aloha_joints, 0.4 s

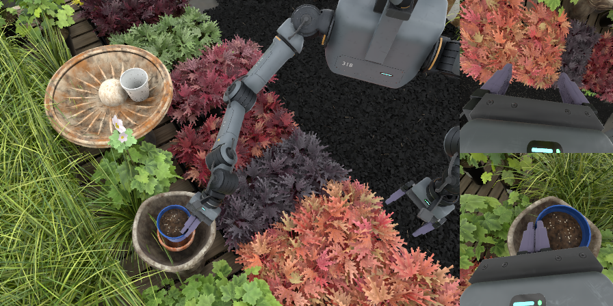R joints 51 29 -30 65 -20 -64 -133, 784 -400 1081, 68 -36 -64, -27 -93 23, 6. L joints 134 24 -130 77 -61 46 -68, 608 176 1293, 14 -24 -96, -58 -80 12, 94. Torso joints 497. Camera 1124 -131 2287, -47 -17 -87, -34 94 0
[2.345, 0.410, -2.262, 1.336, -1.067, 0.804, -1.190, 1.00, 0.891, 0.500, -0.521, 1.135, -0.347, -1.109, -2.325, 0.06, 0.497]

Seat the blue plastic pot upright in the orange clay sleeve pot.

[2.345, 0.409, -2.263, 1.333, -1.066, 0.805, -1.191, 1.00, 0.867, 0.508, -0.647, 1.040, -0.244, -0.990, -2.309, 0.00, 0.497]
